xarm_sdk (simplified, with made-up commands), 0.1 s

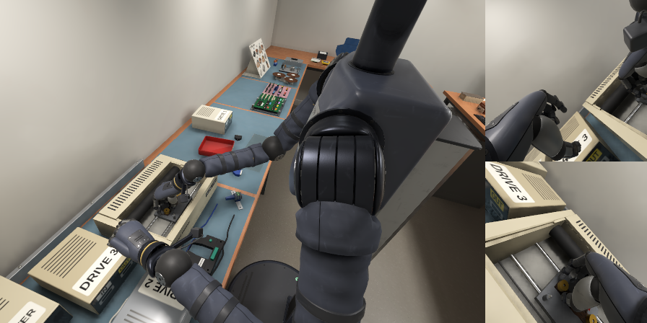R 519 61 60, 0 0 -100, 94 34 0, 6, tips 5 32 124, 25 63 126, 7 45 69, -10 41 62, -21 40 56. L 487 262 181, 57 -6 -82, -78 26 -56, 40, tips 15 -9 124, 15 -84 126, 6 -44 74, -10 -40 66, -22 -39 60. Base. Camera 130 491 764, 21 -74 -63, -93 -35 10
right.set_servo_cartesian([518.9, 60.7, 59.6, 179.8, -0.1, 110.1])
right.set_gripper_position(56)
right.move_thumb(4.6, 32.5, 124.1)
right.move_index(25.3, 63.0, 125.5)
right.move_middle(6.6, 44.6, 69.3)
right.move_ring(-9.8, 41.2, 62.1)
right.move_little(-21.2, 40.4, 55.9)
left.set_servo_cartesian([486.7, 261.7, 180.8, -145.5, 5.9, -104.5])
left.set_gripper_position(350)
left.move_thumb(15.2, -9.4, 124.5)
left.move_index(15.0, -84.2, 125.7)
left.move_middle(6.5, -43.6, 73.7)
left.move_ring(-9.9, -40.0, 66.1)
left.move_little(-21.6, -39.2, 59.6)
base.move(0.0, 0.0, 0.0)

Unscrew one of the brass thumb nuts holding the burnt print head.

right.set_servo_cartesian([519.2, 60.7, 60.1, 179.8, -0.1, 110.1])
right.set_gripper_position(106)
right.move_thumb(15.9, 29.5, 124.1)
right.move_index(14.7, 64.9, 125.5)
right.move_middle(6.5, 44.6, 69.0)
right.move_ring(-9.9, 41.1, 61.9)
right.move_little(-21.1, 40.5, 55.6)
left.set_gripper_position(348)
left.move_thumb(15.2, -8.8, 124.5)
left.move_index(15.0, -84.9, 125.6)
left.move_middle(6.5, -43.6, 73.8)
left.move_ring(-9.9, -40.1, 65.9)
left.move_little(-21.4, -39.2, 59.6)
